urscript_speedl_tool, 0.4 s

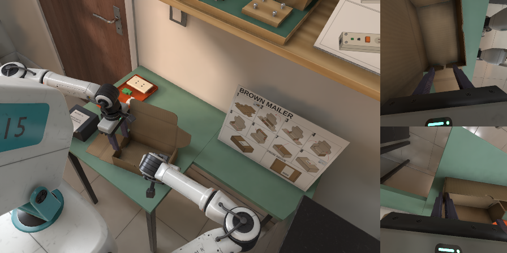R -6 909 489, 17 89 43, -93 0 36, 8. L -198 880 593, 4 100 1, -37 2 -93, 59. Base. Camera 955, 7 79 61, 100 -9 0

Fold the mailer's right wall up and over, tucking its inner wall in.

speedl(in_tool([0.000, 0.000, 0.000, 0.00, 0.00, 0.00]), a=5) # right
rq_move(245) # right
speedl(in_tool([0.052, -0.003, -0.126, 0.07, 0.27, 0.58]), a=5) # left
rq_move(212) # left
set_base([0.000, 0.000, 0.000])
